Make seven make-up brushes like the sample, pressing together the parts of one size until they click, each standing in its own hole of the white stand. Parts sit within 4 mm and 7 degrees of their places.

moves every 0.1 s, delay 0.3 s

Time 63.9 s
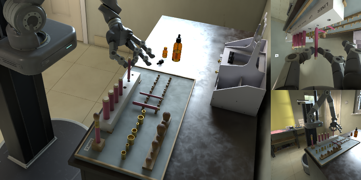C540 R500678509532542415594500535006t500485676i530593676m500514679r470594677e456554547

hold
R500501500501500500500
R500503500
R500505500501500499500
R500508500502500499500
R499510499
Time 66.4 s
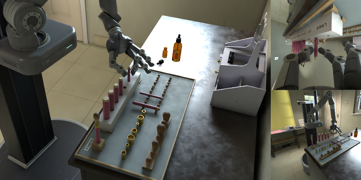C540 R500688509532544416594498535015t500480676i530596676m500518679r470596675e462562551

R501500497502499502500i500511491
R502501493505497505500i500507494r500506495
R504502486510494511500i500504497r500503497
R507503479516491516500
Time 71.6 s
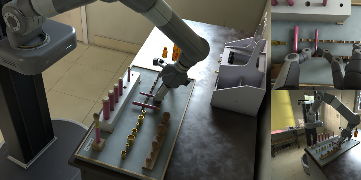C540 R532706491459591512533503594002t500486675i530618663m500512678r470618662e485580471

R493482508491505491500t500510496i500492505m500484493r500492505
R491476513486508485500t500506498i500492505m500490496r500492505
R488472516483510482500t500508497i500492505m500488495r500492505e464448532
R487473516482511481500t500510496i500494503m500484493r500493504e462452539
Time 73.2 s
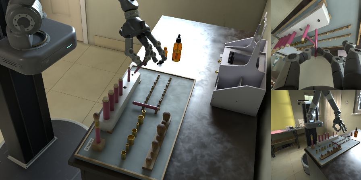C540 R513676511525576441583515555002t500486675i530594676m500512678r470595676e451541519

R490510510488506489500
R494510506494504495500
R497506501497502498500
Rt500512495m500481491
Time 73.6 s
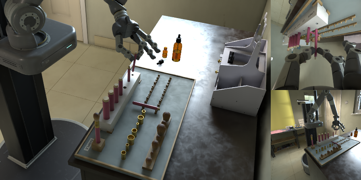C540 R505676519532549419592502538002t500486675i530594676m500512678r470595677e459553541

Rt500507497i500499500m500488495r500499500
R500500500t500506498m500490496
hold
Ri500501500r500501500
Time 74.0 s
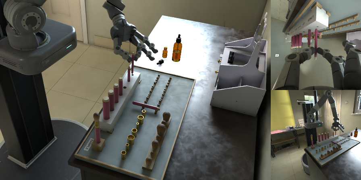C540 R504679521532542415594499535002t500486675i530595676m500512678r470595677e462559547

hold
hold
R500501500501500500500
R500503500502500500500
R500506499
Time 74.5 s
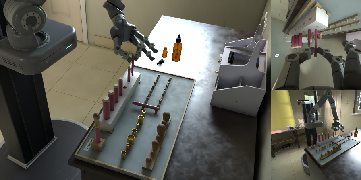C540 R504679521532542415594500535003t500485676i530595676m500512678r470595677e462559547

R500509499501500499500
R500512500
R500513500501500500500
R500514500
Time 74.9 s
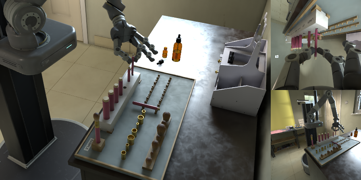C540 R504681520532543416594499535003t500485676i530595676m500512678r470595677e462559547

R500514500
R500511500
R500507500
R500503500
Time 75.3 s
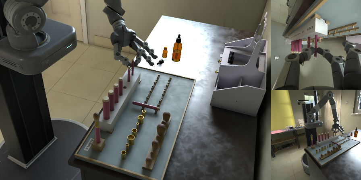C540 R504687520532544416594498535003t500485676i530595676m500512678r470595677e466563549

hold
hold
Rt500505498m500492497
Rt500502499m500497499
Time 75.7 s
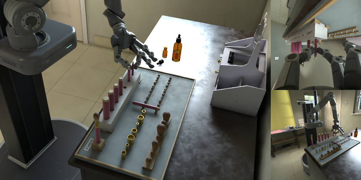C540 R504690521532544416594498535003t500485676i530595676m500512678r470595677e467566550

Rt500499500m500501500
Rt500498500m500502500
Rt500496500m500503500
Rt500495500m500504500
Rt500494500i500515492m500506500r500515492
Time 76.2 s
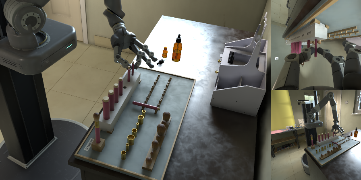C540 R504690521532544416594498535006t500484676i530595676m500514678r470595677e467566550

Ri500519489r500521488
Ri500523485r500521486
Ri500516489r500516488
R501499499i500511492r500511491
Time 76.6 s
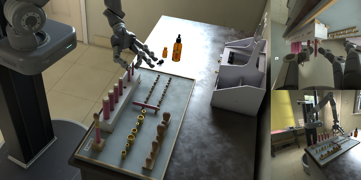C540 R504690521532544416594498535015t500479676i530601673m500518678r470601674e467566550

R504496496503498503500i500507495r500508494
R508492492507496507500
R514486485512493512500i500502498
R520481479516490517500
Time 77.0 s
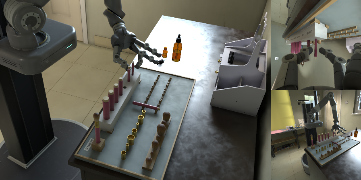C540 R505689520532545417594499535019t500477676i530622660m500520678r470622660e467565550

R522479477518489519500i500502498e469457444
R522479477518490519500i500503497r500500499e466466454
R521480480517491517500e472476460
R520483482515491515500r500501499
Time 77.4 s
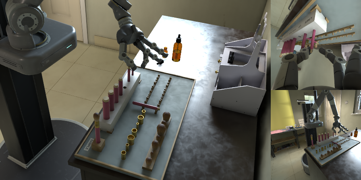C540 R512683513530566431587510547019t500477676i530622659m500520678r470624657e462551532

R518485483513492514500i500504496
R516489482513492514500
R513496480514492514500
R511501478514492515500
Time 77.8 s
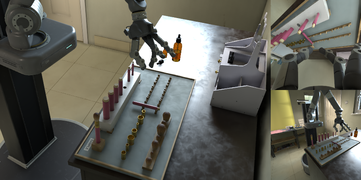C540 R520676505518587453576518563019t500477676i530622660m500520678r470625656e450540514

R508511475516491516500
R505522471517489517500
R502530467518489519500
R501535466519489520500
